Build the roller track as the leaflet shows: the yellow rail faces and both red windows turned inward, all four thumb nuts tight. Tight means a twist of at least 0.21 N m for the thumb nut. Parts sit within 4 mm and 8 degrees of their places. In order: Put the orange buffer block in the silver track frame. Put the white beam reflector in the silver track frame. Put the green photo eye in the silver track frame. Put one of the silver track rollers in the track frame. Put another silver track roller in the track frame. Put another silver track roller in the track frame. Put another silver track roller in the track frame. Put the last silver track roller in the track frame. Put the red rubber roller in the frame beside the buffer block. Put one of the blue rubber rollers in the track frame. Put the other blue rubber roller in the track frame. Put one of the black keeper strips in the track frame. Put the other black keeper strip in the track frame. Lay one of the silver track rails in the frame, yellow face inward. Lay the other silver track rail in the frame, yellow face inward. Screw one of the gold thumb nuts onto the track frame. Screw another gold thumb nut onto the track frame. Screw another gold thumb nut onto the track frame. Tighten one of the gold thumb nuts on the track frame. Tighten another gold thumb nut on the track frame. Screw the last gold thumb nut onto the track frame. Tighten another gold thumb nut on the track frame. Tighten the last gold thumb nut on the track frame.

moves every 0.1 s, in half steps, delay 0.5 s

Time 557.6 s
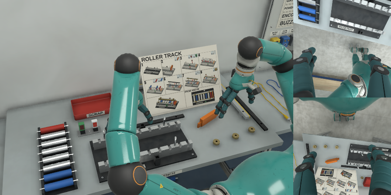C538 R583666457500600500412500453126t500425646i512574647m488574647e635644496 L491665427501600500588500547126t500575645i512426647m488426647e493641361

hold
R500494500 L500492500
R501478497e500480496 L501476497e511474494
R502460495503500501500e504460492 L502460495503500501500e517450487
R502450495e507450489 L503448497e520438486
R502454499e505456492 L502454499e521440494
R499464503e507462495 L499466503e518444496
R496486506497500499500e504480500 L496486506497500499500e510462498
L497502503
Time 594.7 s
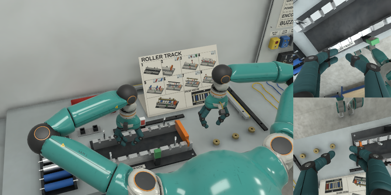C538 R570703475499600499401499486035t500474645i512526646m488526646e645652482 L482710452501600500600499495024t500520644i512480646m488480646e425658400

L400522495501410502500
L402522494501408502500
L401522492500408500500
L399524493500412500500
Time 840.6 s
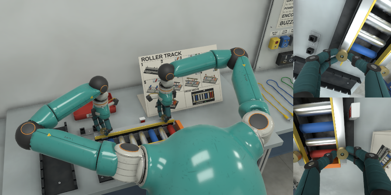C538 R524719501500600499492501600020t500480646i512517646m488518646e596653518 L459719479500600500545500411021t500521645i512483646m488483646e410670423

R500500500500474500500t500497500i500503500m500502500 L500500500500474500500t500503500i500497500m500497500
R500500500500412500500t500496500i500504500m500503500e502514506 L499500498500412500500t500503500i500496500m500496500
R500500500500392500500t500494500i500507500m500506500 L500500500499392498500t500504500i500492500m500493500
R500500500500388500500t500496500m500506500 L500500500499388498500e500490500
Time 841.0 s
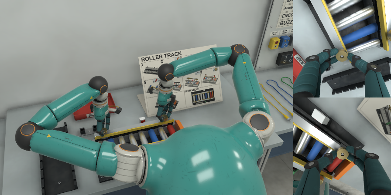C538 R523719501500600500568500573022t500479646i512518647m488519647e596648517 L459718479500600501465501406023t500522645i512482647m488482647e410671422

R500502500500388500500 L498500501500388500500i500496500
R500500500500390500500 L500500500502388499500
R500500500500390500500e498516505 L500500500502390499500
R500500500500388500500 L500500500502390499500
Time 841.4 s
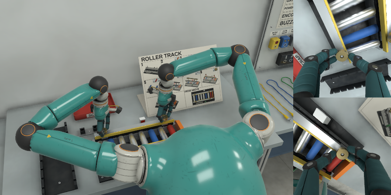C538 R523718501500600500530500595031t500474646i512522647m488523647e596651517 L459718478500600501509501400031t500526645i512478647m488478647e410671423

R500500500500388500500 L500500500500390500500
R500500500500390500500e498516505 L500500500500388500500e500488500
R500502500500390500500 L500500500502388499500
R500500500502388499500 L500500500502390499500
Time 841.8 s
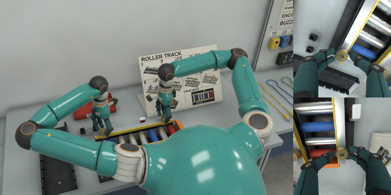C538 R523719501500600500450500586037t500472646i512526647m488527647e596655519 L459718478500600500580501440036t500527645i512474647m488474647e411669422

R500502500500388500500e497516503 L500502500501390497500
R500500500500390500500 L500500500501388497500
R500500500500390500500 L500500500500388500500
R502500499500388500500 L500500500500390500500
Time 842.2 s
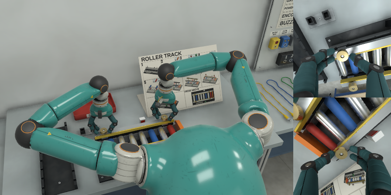C538 R523719501500600500402500521037t500472646i512526647m488527647e596659520 L459718479499600500598501518037t500527645i512474647m488474647e411667422

R500500500500390500500e499510503 L500500500500390500500
R500500500500390500500 L500500500502390499500e501494497
R500500500502390499500 L500500500502388499500
R500500500502388499500 L500498500502388499500
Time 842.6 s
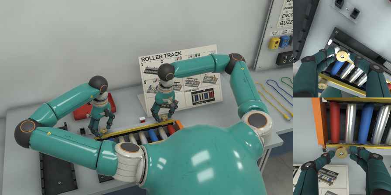C538 R523719501500600500418500442037t500472646i512526647m488527647e595663521 L459719478500600499553500585037t500527645i512474647m488474647e411667422

R500502500500388500500 L500500500499390498500
R500500500500390500500e499512503 L500500500499390498500e499490498
R500500500500390500500 L500500500500390500500
R500500500500388500500 L500500500502388499500
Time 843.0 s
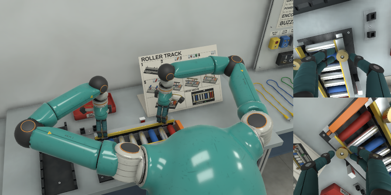C538 R523719501500600500487500401037t500472646i512526647m488527647e595666521 L459718479500600500474500596037t500527645i512474647m488474647e411666422

R500500500500390500500e498510501 L500500500502388499500
R500500500500390500500t500509500i500491500m500490500 L500500500500390500500t500492500i500508500m500508500
R500500500500390500500t500503499i500498499m500497499 L500500500500390500500t500499500i500501500m500501500
R500500500500414500500t500507498i500495499m500494498 L500502500500414500500t500495499i500505499m500505499
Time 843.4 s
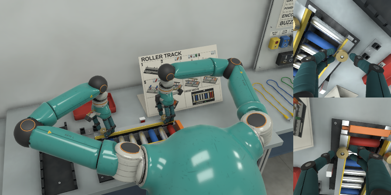C538 R523719501500600500564500423037t500472646i512526647m488527647e595669522 L459719478500600500411501546037t500527645i512474647m488474647e411664421

R500500500500458500500t500506500i500495500m500494500 L500500500502458499500t500495500i500505500m500505500
R500500500500488500500t500504500i500496500m500496500 Lt500496500i500505500m500505500
Rt500498500i500496500m500501500 Lt500501500i500504500m500504500
Rt500503499i500498499m500497499 Lt500498500i500501500m500501500
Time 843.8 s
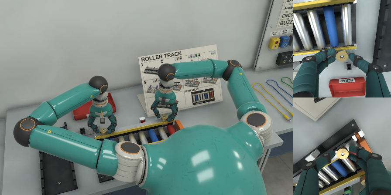C538 R523719501500600500600500495027t500477646i512522647m488522647e594672522 L459719479500600500406500466029t500523645i512478647m488478647e411664421

R500502500500524500500t500512496i500493498m500492497 L500500500498524501500t500489497i500507498m500506498
R500500500500562500500t500520492i500488495m500486495e502486499 L499500498498564501500t500478491i500514494m500514494
R500500500500588500500t500522490i500485494m500483494 L500500500500592500500t500471485i500522490m500521491e503498501
R502500499500598500500t500520491m500484494 L502500499500602500500t500473486i500520491
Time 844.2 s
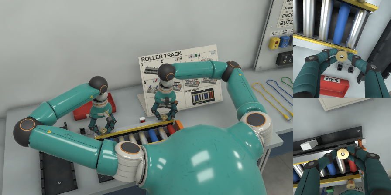C538 R523719501500600500599500515024t500479646i512519647m488520647e594673522 L459719479500600501414501449024t500522646i512481647m488481647e411664421

R502498499500600500500 L502498499498602501500t500474487i500520492
R502498499500600500500 L502498499498602501500
R499498498500598500500t500521491i500485494m500483494 L502498499500604500500
R499498498500598500500t500523490i500483494m500482494e501482497 L502498499500604500500
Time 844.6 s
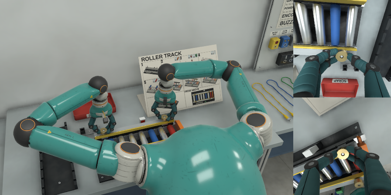C538 R523719501500600500597500476020t500481645i512518646m488519646e595671522 L459719479500600500401500487020t500519645i512483646m488483646e411664421

R499498498500600500500t500524489i500482493m500481493 L501498497499604503500
R499498498500600500500t500526487i500480492m500479492 L501498497501604502500e500500500
R499498496500598500500t500527486m500478491 L501498497500602500500
R497498497500598500500t500526487m500479491 L501498497498602501500
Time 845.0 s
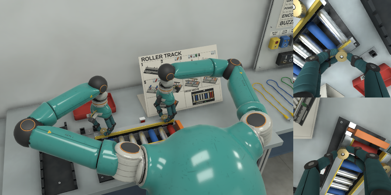C538 R523719501500600500556500417020t500481645i512518646m488519646e595669522 L459719479501600500419501559019t500519645i512483646m488483646e411665421

R497498497500598500500 L501498497498602501500
R497498497501600502500e501484497 L499498496500604500500e500500500
R497498499501600502500 L499498496500604500500
R496498500500598500500i500481492m500480492 L499498496501602502500
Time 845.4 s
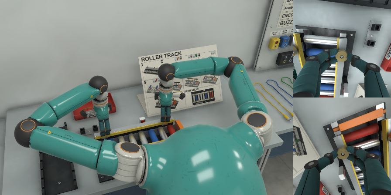C538 R524719501500600500485500401019t500481645i512517646m488518646e595666522 L459719479500600500483500599019t500519645i512483646m488483646e411666422

R496498500500598500500 L499498496499602503500
R496498500500600500500e500480496 L499498496498604501500
R496498500501590502500 L497498499498594501500
R496498500503572501500 L497498499500574500500
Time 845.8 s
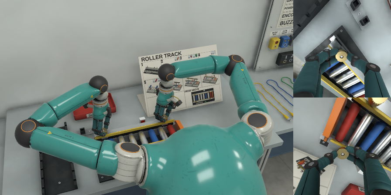C538 R524719501500600500422500437019t500481645i512517646m488518646e596663521 L459719479500600500556500583019t500519645i512483646m488483646e411667422

R496498501500560500500 L497498499500562500500e499498496
R494498502500556500500 L497498499500558500500
R494498502500556500500 L497498499501556502500
R496498501501556502500 L497498499501556502500
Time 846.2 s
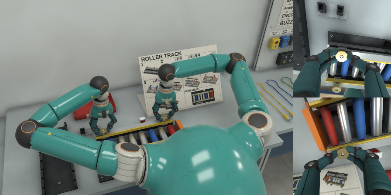C538 R524719501500600500400500503019t500481645i512517646m488518646e596660520 L459719479500600500597500523019t500519645i512483646m488483646e411668423

R496498501501554502500 L497498499498558501500
R496498501500554500500 L497498499498558501500
R496498501500548500500 L498498501500548500500
R497498503500532500500 L498498501500532500500
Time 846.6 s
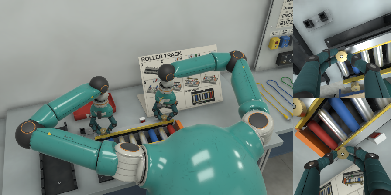C538 R524719501501600500408501540019t500481645i512517646m488518646e596659520 L459719479500600500599500484019t500519645i512482646m488483646e411668422

R497498503501522502500e497488497 L498498501500522500500e499492498
R500500500500494500500e501486497 L500500500500494500500e500500500
hold
Re499512503 Le501500502
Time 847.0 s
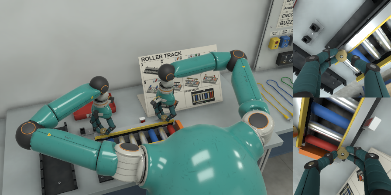C538 R524719501500600499431501573019t500481645i512517646m488518646e596657520 L459719478500600500584500445019t500519645i512482646m488483646e410669423

hold
hold
R498500501500520500500 L500500500500518500500
R500500500500540500500 L500500500500534500500
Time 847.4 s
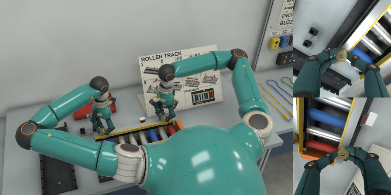C538 R524719501500600499436501577019t500481645i512517646m488518646e596656519 L459719478500600500580500441019t500519645i512482646m488483646e410669423

R500500500500548500500 L500500500500542500500
R500500500500550500500 L500500500500540500500
R500500500500550500500 L500500500500526500500
R500500500500546500500
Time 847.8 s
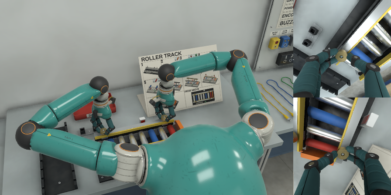C538 R524719501500600499437501578019t500481645i512517646m488518646e596657520 L459719478500600500580500440019t500519645i512482646m488483646e411669423

R500500500500528500500
hold
hold
R503500501500524500500
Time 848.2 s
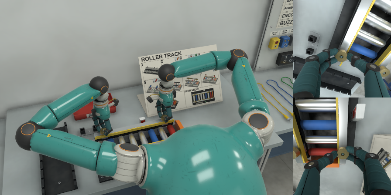C538 R524719501500600499468500595019t500481645i512517646m488518646e596656519 L459719478500600500560500420019t500519645i512482646m488483646e410670423

R503500501500544500500
R504500500499550498500i500483494m500477491e503486497
R504500500499552498500
R506500500499554498500t500525488i500486494
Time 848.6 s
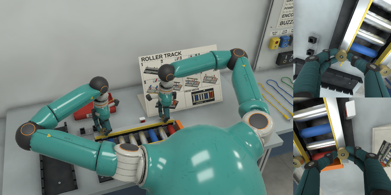C538 R524719500500600500484500599019t500481645i512517646m488519646e596655519 L459719478500600500559500420019t500519645i512482646m488483646e410670423

R508500499500550500500
R510500498499538498500t500524489i500488495
R512500498499526498500t500522490i500491496m500476490
R511500496499520498500t500521490i500493496
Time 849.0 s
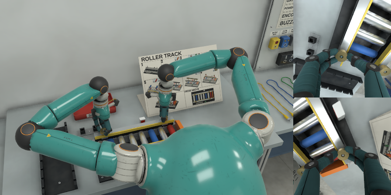C538 R523719501499600500518500598018t500482645i512514646m488520647e596653518 L459719478500600500559500420020t500519645i512482646m488483646e410670423

R513500495499518498500t500521491i500494497m500477491
R513500495499518498500t500520491
R511500496499520498500
R511500496497532499500m500478491e502488495
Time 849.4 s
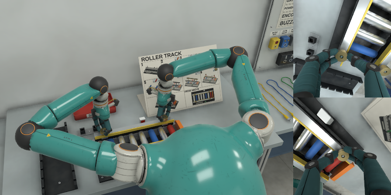C538 R522719501499600500545501589016t500483644i512511645m488521647e596652518 L459719478500600500559500419020t500519645i512482646m488483646e410670423

R511500494497544499500
R511500494499552498500m500477491
R509500495499550498500i500491497 Lt500475488i500521491m500519493
R510500492499532498500t500522490i500493497m500476490
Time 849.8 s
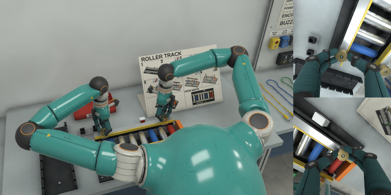C538 R522719501499600500556501583017t500482645i512513645m488521647e596651518 L459719478500600500559500419020t500519645i512482646m488483646e410670423

Rt500521490i500496498
Ri500492496m500480493
Rt500520491m500481493
R501500497500500500500
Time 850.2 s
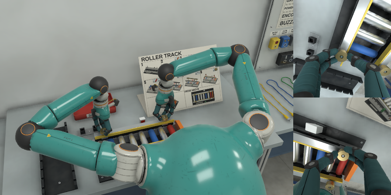C538 R523719502498600501581501559016t500482645i512511644m488521647e596649517 L459719478500600500559500419020t500519645i512482646m488483646e410670423

hold
R503498497
hold
R500500500
hold
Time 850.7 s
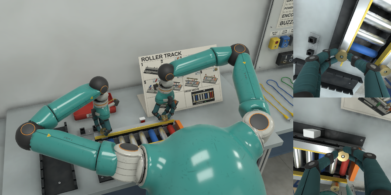C538 R522719502498600501584501555015t500483644i512510644m488522647e596649517 L459719478500600500559500419020t500519645i512482646m488483646e410670423

hold
Ri500494497m500479492
Rt500518492m500480493
Rt500509497i500497499m500490497
Rt500499500i500501500m500500501
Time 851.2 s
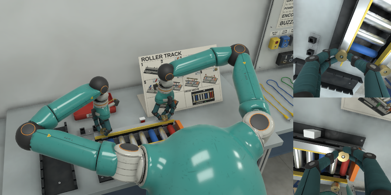C538 R522719502498600501584501555015t500483644i512509644m488522647e596649517 L459719478500600500559501420020t500519645i512482646m488483646e410670423

Rt500498500i500502500m500501500
Rt500497500i500503500m500502500
Rt500497500i500504500m500503499
Rt500494500i500512501m500506499
Rt500494500i500515502m500505499
Rt500495501i500513502m500501500
Ri500506501m500498500
hold
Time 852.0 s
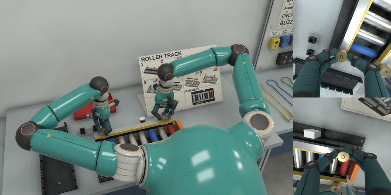C538 R522719502498600501584501555020t500481645i512511644m488524647e596649517 L459719478500600500559500419020t500519645i512482646m488483646e410670423

R503500497497474499500t500499500i500500501
R509500490497432497500
R510500492499404498500
R505500496500398500500e502516506
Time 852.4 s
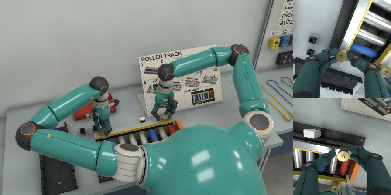C538 R522719502498600501584501555036t500474645i512526646m488529647e596649517 L459719478500600500559500419020t500519645i512482646m488483646e410670423

R500500500500396500500
R500500500500396500500t500501500i500499500
R500500500500396500500t500509500i500490500m500491500e498518505
R500500500500398500500t500504499i500497499m500497499
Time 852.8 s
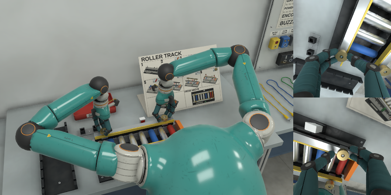C538 R523719501500600499562501579037t500473646i512527647m488527647e596652518 L459719478500600500559500419020t500519645i512482646m488483646e410670423

R500500500500424500500t500514495i500489496m500489497
R500502500500466500500t500505500i500495500m500495500
R500500500500492500500t500498501i500502501m500501501
Rt500509497i500494499m500494499
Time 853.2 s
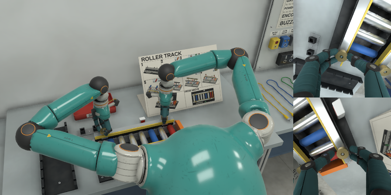C538 R524719501500600499489501599036t500473646i512526647m488526647e596656519 L459719478500600500559500419020t500519645i512482646m488483646e410670423

Rt500522490i500484494m500485494
Rt500522490m500484494
R498500501500504500500t500521491i500484494
R498500501500524500500t500523489i500482493m500482493
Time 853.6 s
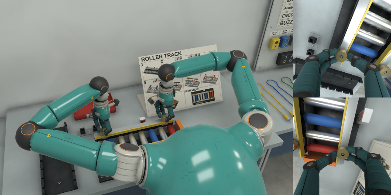C538 R524719501500600499447501585023t500479645i512519646m488520646e596658520 L459719478500600500559500419020t500519645i512482646m488483646e410670423

R501500502500542500500t500526487i500480492m500480492e500484496
R501500502500550500500t500528486m500479491
R501500502500552500500t500529485i500480491m500478491
R501500502500552500500
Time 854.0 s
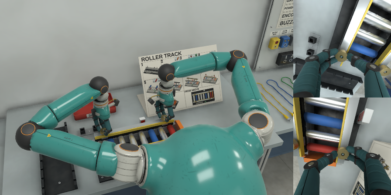C538 R524719500500600499448501585020t500481644i512518646m488519646e596658520 L459719478500600500559500419020t500519645i512482646m488483646e410670423

R500500500500490500500m500477491 L500500500500500500500
hold
R503500501
hold
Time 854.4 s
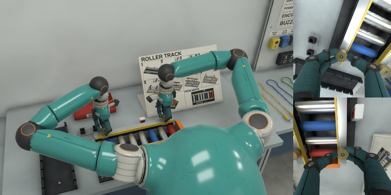C538 R523719500500600499475501597019t500482644i512516645m488519646e596655519 L459719478500600500559500419020t500519645i512482646m488483646e410670423

Lt500476489m500519492
R503500501500504500500
R503500501500522500500
R503500501500540500500
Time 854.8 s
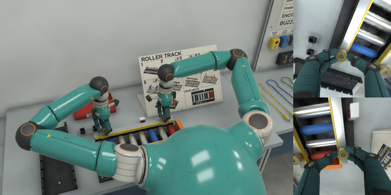C538 R523719500500600499475501597019t500482644i512516645m488519646e596656519 L459719478500600500560501420020t500519645i512482646m488483646e410670423

R503500501500548500500
R503500501499546498500t500528486i500482493m500475490e501488497
R506500500499528498500
Rt500527486i500486494m500474489
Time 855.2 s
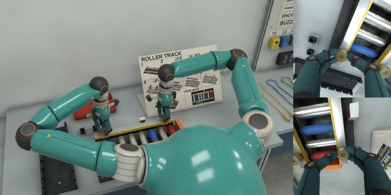C538 R523719500500600499482500598019t500482644i512516645m488519646e596655519 L459719478500600500560501420020t500519645i512482646m488483646e410670423

hold
Rt500525487i500488494m500474489
R508500499499508498500
R508500499499524498500t500524488i500488495m500475489
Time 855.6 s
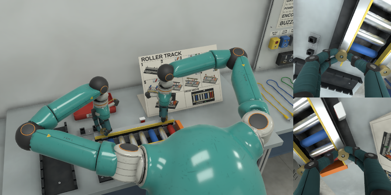C538 R522719501499600500510500600017t500483644i512513645m488521647e596654518 L459719478500600500560500420020t500519645i512482646m488483646e410670423

R508500499497536499500
R508500499498528501500
hold
Ri500491496m500473489
hold
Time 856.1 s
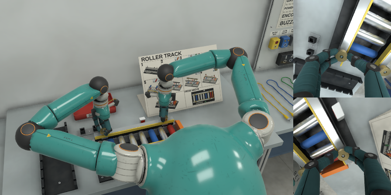C538 R522719501499600500513500599017t500483644i512513645m488521647e596653518 L459719478500600500560500420020t500519645i512482646m488483646e410670423

Rt500517492i500494497m500481493 Lt500482493i500515494m500513495
Rt500505498i500498499m500494498 Lt500495499i500505499m500504499
R510498498t500499500i500501500m500501500 L500498500t500501500i500499500m500499500
Rt500498500i500502500m500502500 Lt500502500i500498500m500498500
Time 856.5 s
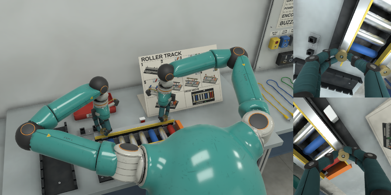C538 R522719501498600499528501596017t500483644i512512645m488522646e596653518 L459719478500600500560500420020t500519645i512482646m488483646e410670423

Rt500497500i500503500m500503500 L502498499t500502500i500497500m500496500
Rt500496500i500505500m500504500 Lt500503500i500495500m500495500
Rt500493501i500512501m500504500 Lt500506500i500493500m500492500
Ri500513501m500501500 Lt500504500i500495500m500494500
hold
R500494500i500503500 L500494500t500501500
R500476500 L500476500
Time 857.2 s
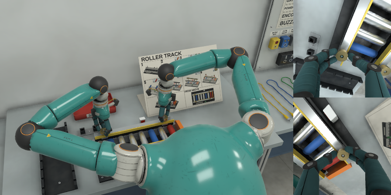C538 R523719501499600499528501596026t500478644i512517645m488526647e596653518 L459719478500600500559500420028t500523646i512478647m488479646e410670423

R504454492500496500500 L504456494
R508436471501488497500 L509436473500502500500
R515424449501478497500e506452481 L515424449
R521420430501472497500 L523420430500504500500
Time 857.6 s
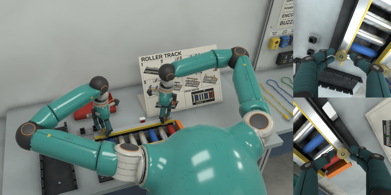C538 R524718501499600499528501596038t500473645i512528646m488527647e597653518 L459718478500600500559500419037t500528646i512474647m488473646e410670423

R525426424501470497500 L525426424
R520446439499478498500 L520444439497502499500
R513468461499490498500 L512468459497502499500
R506486483499496498500 L506486483
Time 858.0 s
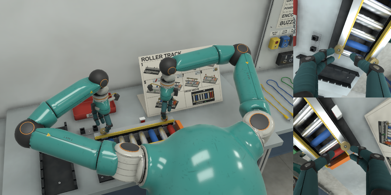C538 R525706495500600500520500598038t500472645i512528646m488527647e598646516 L461705473500600501559501419038t500528646i512473647m488473646e411665420

R500496496 L500496496
hold
hold
hold
